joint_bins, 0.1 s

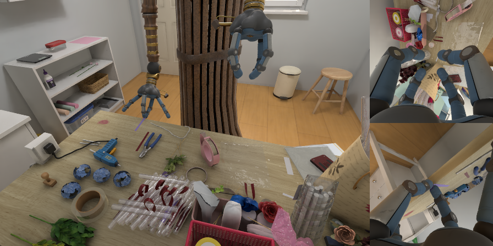R joints -6 -47 8 54 43 36 -1, -56 -452 731, 53 -46 -71, 54 -46 71, 0, tips 0 -9 180, 138 0 164, 0 9 180, -139 0 162. L joints 6 66 -120 115 23 -75 136, 424 -200 1108, 40 -30 -87, -92 -19 -35, 44, tips 0 32 179, 32 0 179, 0 -32 179, -31 0 179. Torso joints 699. Camera 868 -619 1361, -72 32 -61, 43 90 -3

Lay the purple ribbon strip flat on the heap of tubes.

129 126 129 132 127 127 126 0 128 128 128 126 128 129 128 128 128 129 128 129 128 128 128 128 128 128 128 58 128 128 128 128 128 128 128 128 128 128 128 128 128
